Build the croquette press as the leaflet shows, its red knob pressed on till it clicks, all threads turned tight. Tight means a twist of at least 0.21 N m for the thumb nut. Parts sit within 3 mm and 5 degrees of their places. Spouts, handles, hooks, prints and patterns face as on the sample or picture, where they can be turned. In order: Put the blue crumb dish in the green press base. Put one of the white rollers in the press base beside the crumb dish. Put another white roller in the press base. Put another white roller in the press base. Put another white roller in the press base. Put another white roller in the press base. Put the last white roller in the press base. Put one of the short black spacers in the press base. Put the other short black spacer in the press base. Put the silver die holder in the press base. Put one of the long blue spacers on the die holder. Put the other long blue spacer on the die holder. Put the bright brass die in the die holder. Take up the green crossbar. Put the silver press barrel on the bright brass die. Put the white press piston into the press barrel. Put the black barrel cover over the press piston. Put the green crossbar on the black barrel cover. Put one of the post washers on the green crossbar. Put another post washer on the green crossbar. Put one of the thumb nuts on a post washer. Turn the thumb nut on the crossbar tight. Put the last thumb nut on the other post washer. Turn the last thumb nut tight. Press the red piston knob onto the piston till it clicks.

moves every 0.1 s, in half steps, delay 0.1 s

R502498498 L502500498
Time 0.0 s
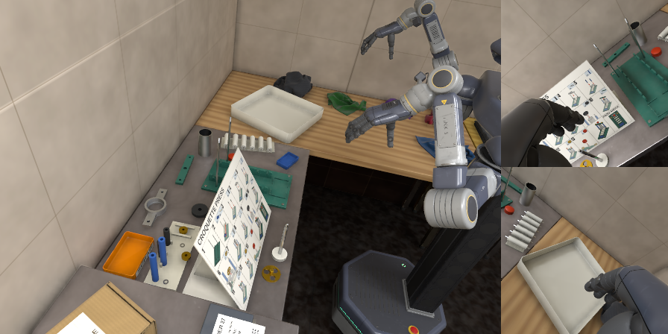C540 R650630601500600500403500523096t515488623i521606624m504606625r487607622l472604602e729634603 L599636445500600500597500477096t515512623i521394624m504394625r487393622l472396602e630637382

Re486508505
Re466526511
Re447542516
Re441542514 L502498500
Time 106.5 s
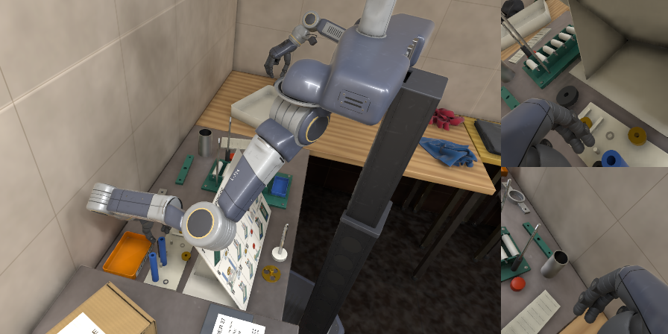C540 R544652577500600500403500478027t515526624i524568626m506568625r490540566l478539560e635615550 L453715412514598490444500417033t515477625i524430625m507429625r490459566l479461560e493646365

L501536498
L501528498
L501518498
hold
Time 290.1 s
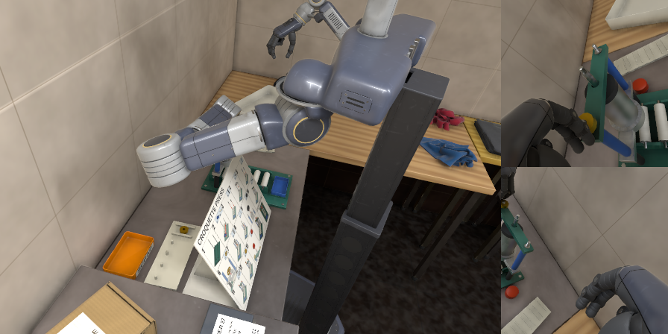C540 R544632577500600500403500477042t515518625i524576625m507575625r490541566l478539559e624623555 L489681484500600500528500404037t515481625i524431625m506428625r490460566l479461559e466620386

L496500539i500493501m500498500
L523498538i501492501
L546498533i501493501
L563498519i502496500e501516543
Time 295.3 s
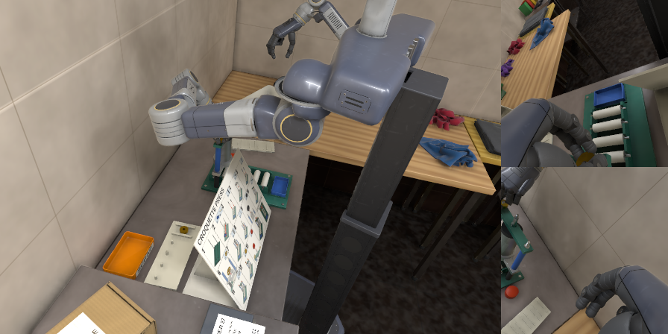C540 R544632578500600500403500477042t515518625i524576625m507575625r490541566l478539559e624623555 L492681495501600500402501481004t528459621i523441624m505439624r490457556l478458551e466618418

L499498492t490518503i500487501m501490501r500502506l500501505
Lt489521503i501486501m501488501r500501508l500502507
L499500494502498501500t487522503m500490502r500500506
L498502499t489513501m500496501r500500504
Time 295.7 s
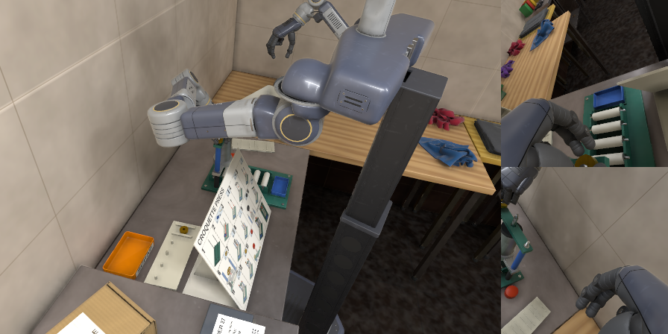C540 R544632578500600500403500477042t515518625i524576625m507575625r490541566l478539559e624623555 L492681494501600500402501480033t519476624i524429625m506428625r490460563l478461558e465618417

L500502500t497502500
L500500503t501497500m500501500
L497498503
L497498500500502503500
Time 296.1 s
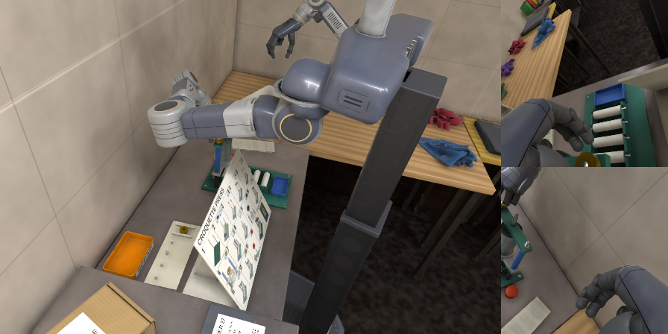C540 R544632578500600500403500477042t515518625i524576625m507575625r490541566l478539559e624623555 L491681495501600500402501480039t515481625i524426625m506426626r490460566l478461559e466619418

L497498500
hold
hold
hold
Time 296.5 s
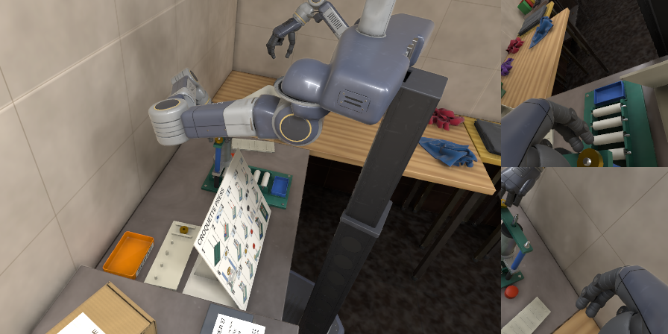C540 R544632578500600500403500477042t515518625i524576625m507575625r490541566l478539559e624623555 L491681495500600500402500481038t515480625i524426625m506427626r490460566l478461559e466618419

L501498496500464500500e494504466
L501500496500426500500e489502429
L501500493500412500500
L501498496502414501500e494492430
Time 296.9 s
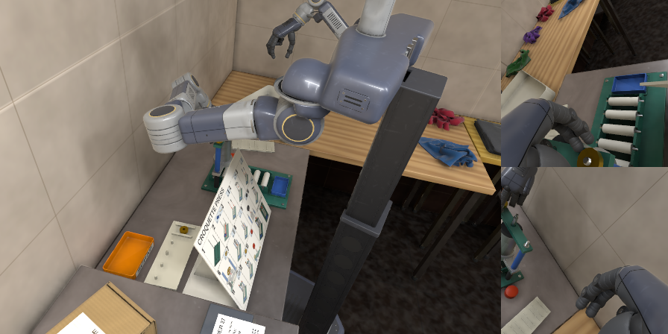C540 R544632578500600500403500477042t515518625i524576625m507575625r490541566l478539559e624623555 L491681495500600499420499440038t515480625i524426625m506427626r490460566l478461559e464618406

L503498497503420500500e492474447
L501498498500424500500
L501498498500428500500e494466482
L504498498501434498500e503506481
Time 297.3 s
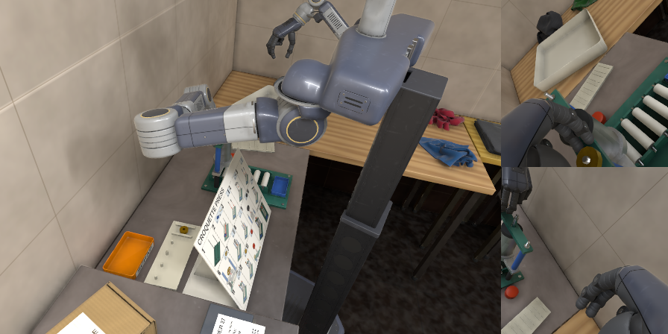C540 R544632578500600500403500477042t515518625i524576625m507575625r490541566l478539559e624623555 L491681495499600499466499406038t515480625i524426625m506427626r490460566l478461559e462611398

L505498497501436498500e515558479
L503500497500428500500e531602484
L497498497500422500500
L496498499502444501500
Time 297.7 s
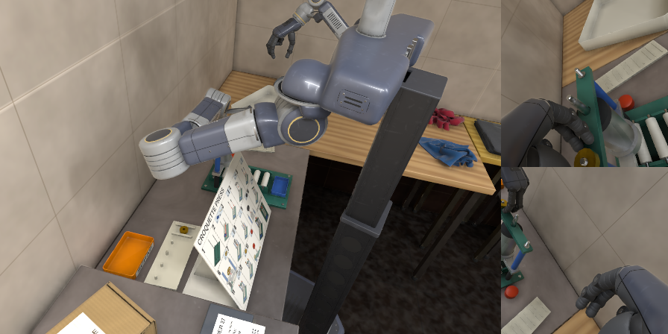C540 R544632578500600500403500477042t515518625i524576625m507575625r490541566l478539559e624623555 L491681495501600500523500403038t515480625i524426625m506427626r490460566l478461559e468628395

L498498499500476503500
hold
hold
L500500497
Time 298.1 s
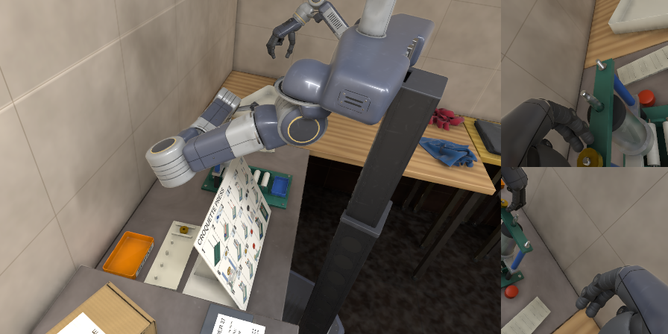C540 R544632578500600500403500477042t515518625i524576625m507575625r490541566l478539559e624623555 L491681495500600500528500404038t515480625i524426625m506427626r490460566l478461559e469630396

hold
hold
L501500496
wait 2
Lt500497500i500502500m500503500
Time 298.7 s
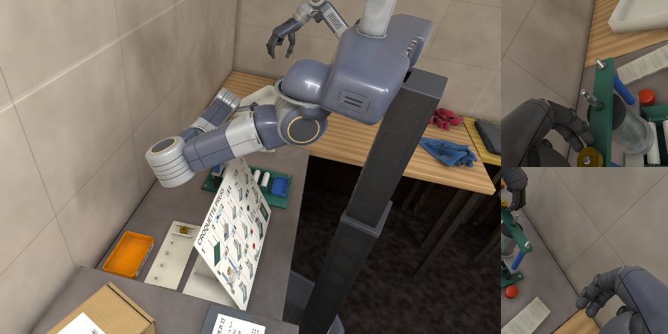C540 R544632578500600500403500477042t515518625i524576625m507575625r490541566l478539559e624623555 L491681495500600500528500404038t515480625i524426625m506427626r490460566l478461559e469630396

Lt500489500i500510500m500511500
Lt500488500i500511500m500511500
Lt501492498i499503499m500504498
Lt502479493i498508497m500510495r500500498l501499498
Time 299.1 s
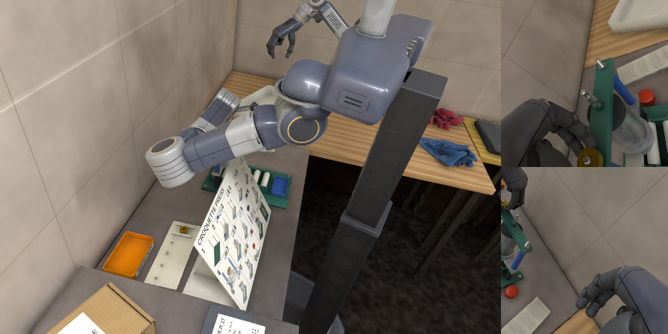C540 R544632578500600500403500477042t515518625i524576625m507575625r490541566l478539559e624623555 L491681495500600500528500404024t515472625i524434625m506434626r490460566l478461559e469630396

Lt504465484i498516494m499517491r500500497
Lt505460480i498520493m499520490l501500497
Lt503465484i498518494m499519492r500500497l500500498
L500496497501502498500t502473489i497514496m499516494r500500497l500500498
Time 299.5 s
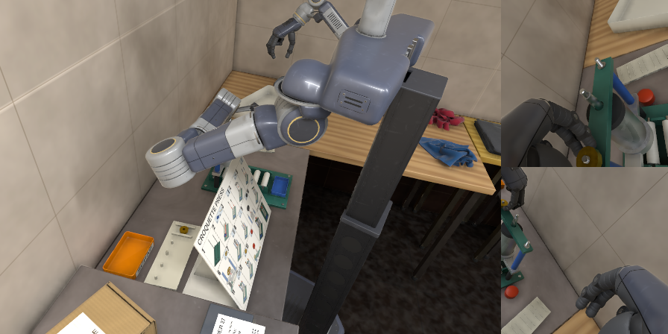C540 R544632578500600500403500477042t515518625i524576625m507575625r490541566l478539559e624623555 L491681495500600500528500404020t516469624i524435625m506434625r490460563l479461556e469630396

L500498497500528500500t502469486i497516495m499518493l500500498
L500500497500558500500t502468485m500518492r500500497l500499498
L501498496500572500500t500470487i498515495m501516493l500499498
L503498497500572500500t498466485i498518494m500516493r499499497l500499498
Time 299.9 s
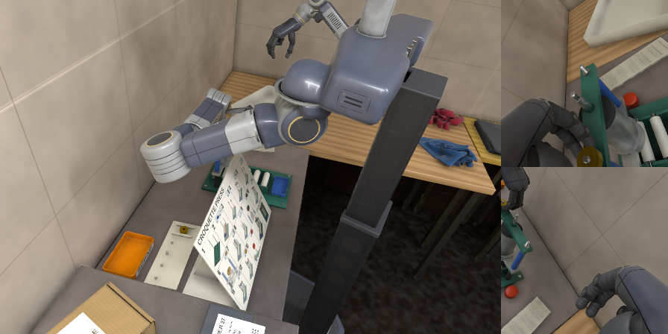C540 R544632578500600500403500477042t515518625i524576625m507575625r490541566l478539559e624623555 L490681495499600499493499400020t520469624i523433625m506436625r491460559l479460554e465622394

L507498498501554498500t498463482i498522492m499517492l500499498
L508498496501526498500t499462481i497524491r500499498l500499498
L509498495t497462480r500499499
Lm501513493r500499499
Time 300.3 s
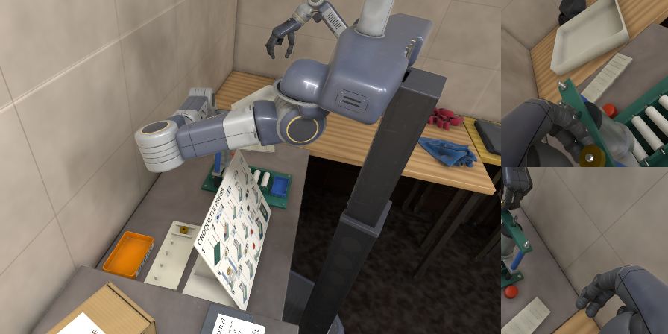C540 R544632578500600500403500477042t515518625i524576625m507575625r490541566l478539559e624623555 L490681495500600500470500405018t520469624i521432625m504440624r490458557l478458551e464619395

hold
L508498496500514500500t496462481i500525491r500499499
L508498496500536500500
L509498495498536499500t494463481
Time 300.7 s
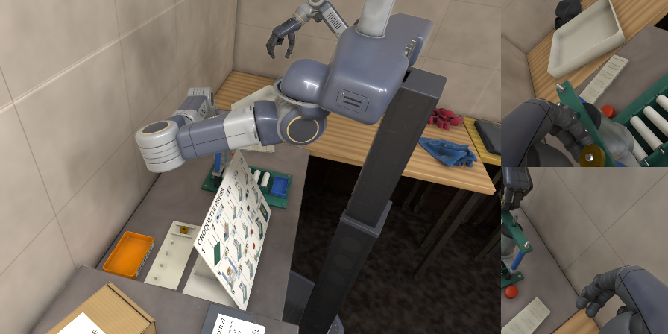C540 R544632578500600500403500477042t515518625i524576625m507575625r490541566l478539559e624623555 L490681495500600500457500410017t521468623i526433626m505440624r490457556l478458551e464620396

L509498495498520499500t492465482i496523491m500511494
L511498496t490468485i495521493m501510495
Lt489471486i496520493m502509495
Lt492472488i497519494m502509496
Lt494486495i498509497m501504498
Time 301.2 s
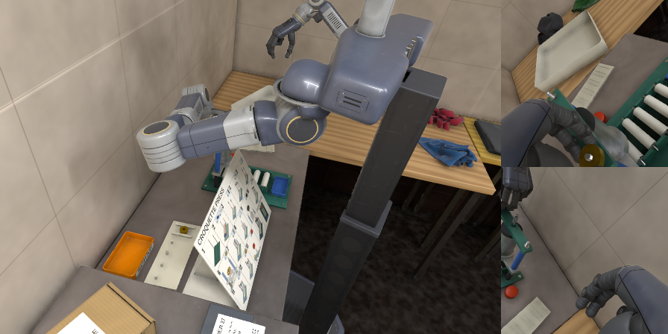C540 R544632578500600500403500477042t515518625i524576625m507575625r490541566l478539559e624623555 L490681495500600500453500412017t521468624i526432626m505439624r490457556l478458551e465620397

Lt500499500i499500500m499500500
Lt500501500i499499500m499499500
Lt499502500i499498500m499497500
Lt499503500i500497500m500496500
Lt497508500i500494500m501491500r500501502l500501502
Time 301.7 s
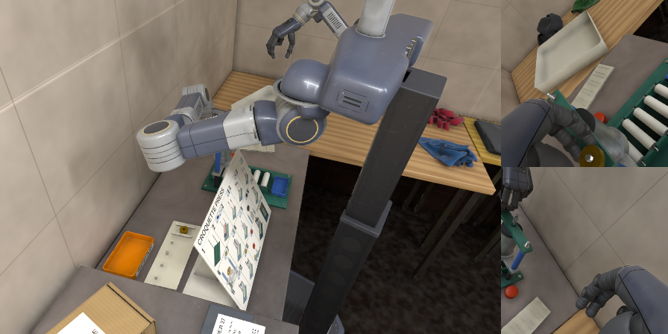C540 R544632578500600500403500477042t515518625i524576625m507575625r490541566l478539559e624623554 L490681495500600500452500412023t522472624i525430626m503437624r490457556l478458551e465620397

Lt495509500i499497500m501490501r500501504l500501503
L502500494500500500500t495505500i499500500m503493501r500503505l501503504
Lm502498500r500501506l501501505
L500500497m501500500
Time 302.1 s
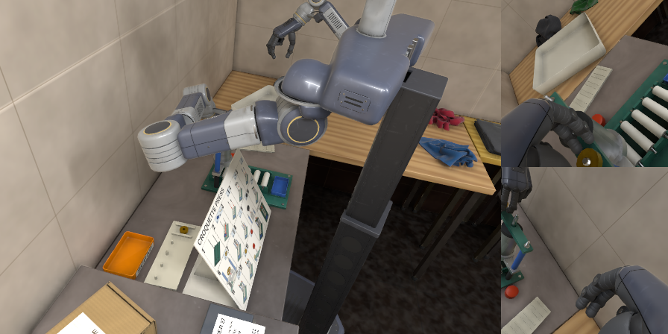C540 R545632578500600500403500477042t515518625i524576625m507575625r490541566l478539559e624623555 L491681495500600500452500412037t517479624i524427626m506427625r490460561l479461555e465620397

Lt499499500r500499503l500500503
Lr500500502
Lr500500502l500500502
hold
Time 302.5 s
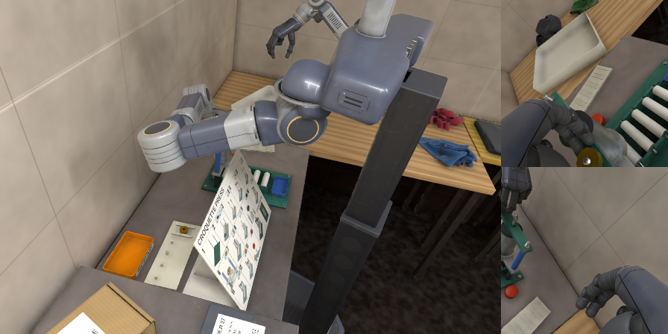C540 R544632578500600500403500477042t515518625i524576625m507575625r490541566l478539559e624623555 L491681495500600500452500412036t515478624i524427626m506427625r490459566l479461559e465621397

Lt500502500i500499500m500499500
L501482496t500504500i500497500m500497500
L501458496e493476502
L497440487500504500500e491466492
L493434471500514500500e494468479
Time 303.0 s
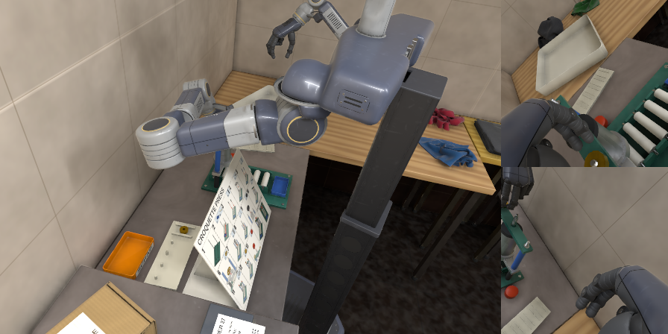C540 R544632578500600500403500477042t515518625i524576625m507575625r490541566l478539559e624623555 L491673494500600500451500413043t515482624i524425626m506424625r490459566l479461560e463616396

L487446444500522500500
L477470415500528500500
L471496400500532500500e518512429
L470514399500534500500e522516433
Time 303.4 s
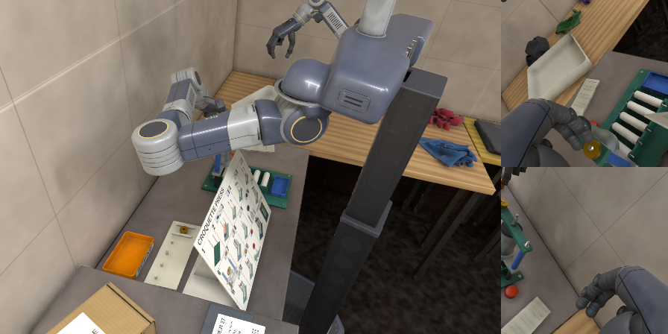C540 R544632578500600500403500477042t515518625i524576625m507575625r490541566l478539559e624623555 L486666478499600500434500424043t515482624i524424626m506424625r490459566l479461560e466615383

L467528402498534499500e523514441
L463536407498532499500e523514451
L458538410498532499500e522514458
L457538412498534499500e518510469
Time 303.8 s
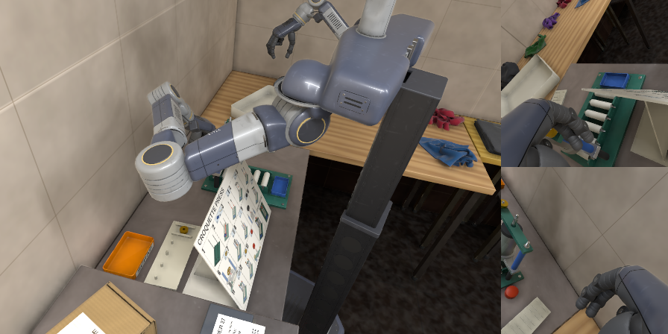C540 R544632578500600500403500477042t515518625i524576625m507575625r490541566l478539559e624623555 L478673458500600501418500443043t515482624i524424626m506424625r490459566l479461560e471618371

L458546416499534502500e514510480
L460558423499532502500e510512488
L470572439499532502500e503518505
L481588458500534500500e498524522
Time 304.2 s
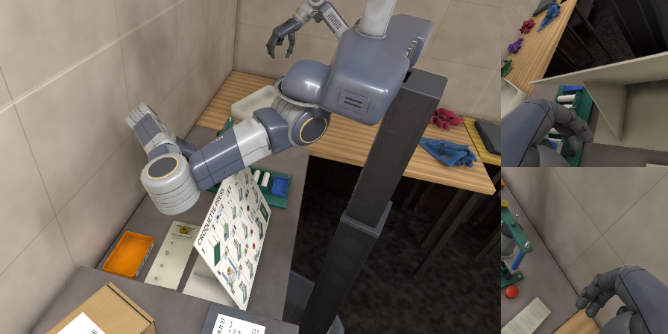C540 R544632578500600500403500477042t515518625i524576625m507575625r490541566l478539559e624623555 L469686441500600500406500465043t515482624i524424626m506424625r490459566l479461560e474621368

L486598473500534500500
L491602482499534502500
L495602488499532502500
L496602492499532502500e494534557
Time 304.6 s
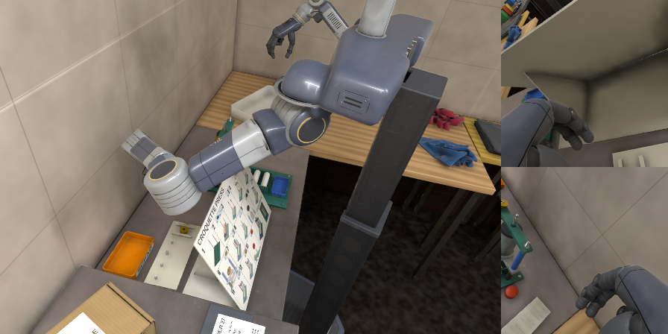C540 R544632578500600500403500477042t515518625i524576625m507575625r490541566l478539559e624623555 L467708437501600500400500490043t515482624i524424626m506424625r490459566l479461560e473630377

L499592494499528502500e495528556
L501576496502520501500e500526547
L501548498502512501500e504520529
L501518498
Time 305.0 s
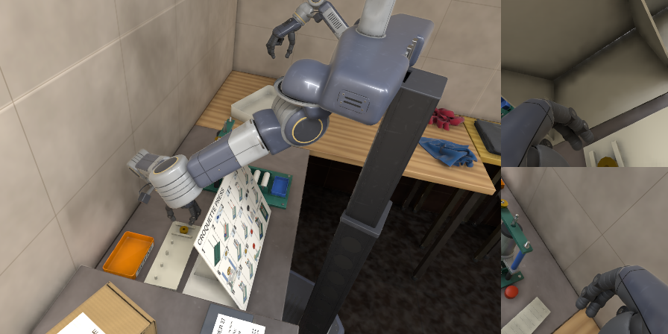C540 R544632578500600500403500477042t515518625i524576625m507575625r490541566l478539559e624623555 L466725436500600500400500507043t515482624i524424626m506424625r490459566l479461560e473636386

hold
hold
hold
hold
L500498500
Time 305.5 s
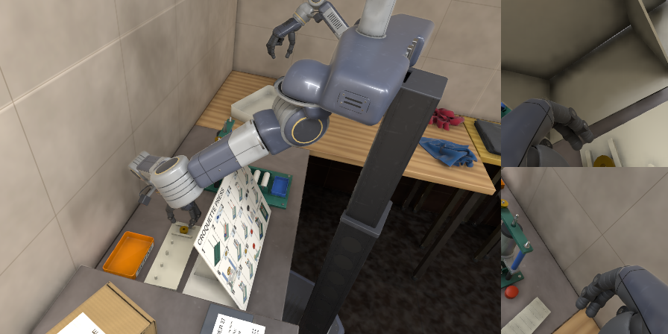C540 R544632578500600500403500477042t515518625i524576625m507575625r490541566l478539559e624623555 L466725437500600500400500507043t515482624i524424626m506424625r490459566l479461560e473636386

hold
hold
L501502498
L503516500500504500500
L504532501500510500500
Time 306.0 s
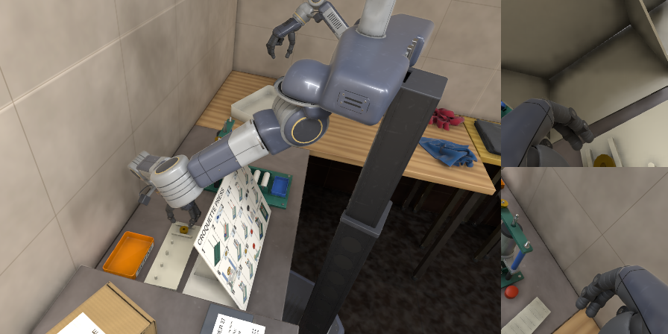C540 R544632578500600500403500477042t515518625i524576625m507575625r490541566l478539559e624623555 L466727437500600500400500508043t515482624i524424626m506424625r490459566l479461560e473637388

L504538501
L503536500500504500500
L503528500
L503518497
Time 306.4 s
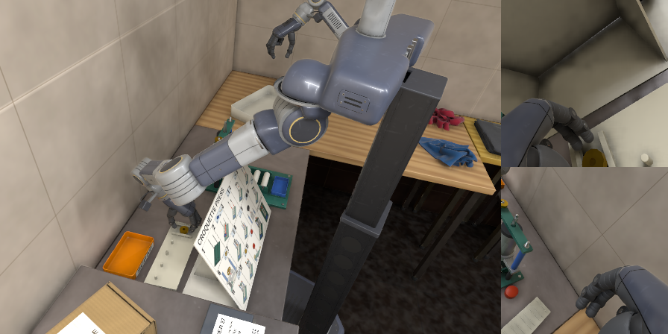C540 R544632578500600500403500477042t515518625i524576625m507575625r490541566l478539559e624623555 L467735437500600499401500512043t515482624i524424626m506424625r490459566l479461560e475640393

L503508497
L501502498
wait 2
Lt500496500i500505499m500504500
Lt500495500i500506499m500505500
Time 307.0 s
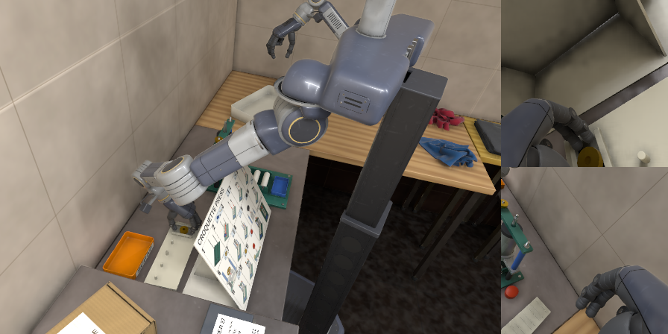C540 R544632578500600500403500477042t515518625i524576625m507575625r490541566l478539559e624623555 L467736437500600500401500512043t515482624i524425626m506424625r490459566l479461560e475641394

Lt500495500i500505500m500505500
Lt500496500i500504500m500505500
Li500504500m500505500
Lt500497500i500504500m500505500
